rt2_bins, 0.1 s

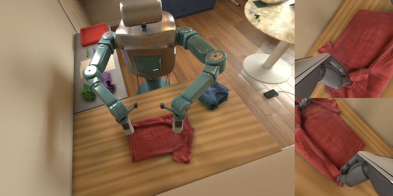R 629 -82 29, -45 -14 -88, 85 26 -47, 0, tips 16 38 125, 22 52 126, 4 49 124. L 613 180 35, -46 -2 -89, -89 -4 46, 0, tips 14 -39 124, 20 -54 126, 5 -52 124. Base. Camera 936 133 818, -54 -14 -83, -7 99 -12

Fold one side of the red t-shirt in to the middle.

0 128 128 128 128 128 128 165 128 125 127 127 131 127 128 128 127 128 128 128 127 127 128 133 128 132 128 129 123 127 128 124 128 128 128 128
